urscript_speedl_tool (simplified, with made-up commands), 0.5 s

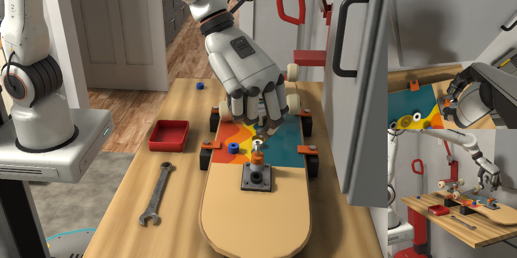R 108 401 726, 6 99 16, 57 10 -82, 36, tips 21 38 176, 33 95 178, 8 95 177, -14 57 94, -30 56 85. Base. Camera 573, -2 50 87, 100 4 0

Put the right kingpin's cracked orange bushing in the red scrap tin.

speedl(in_tool([-0.038, 0.039, 0.115, 0.11, 0.01, -0.15]), a=5)
rq_move(188)
set_thumb([0.000, 0.000, 0.000])
set_index([0.000, 0.000, 0.000])
set_middle([0.000, 0.000, 0.000])
set_ring([0.000, 0.000, 0.000])
set_little([0.000, 0.000, 0.000])
set_base([0.000, 0.000, 0.000])
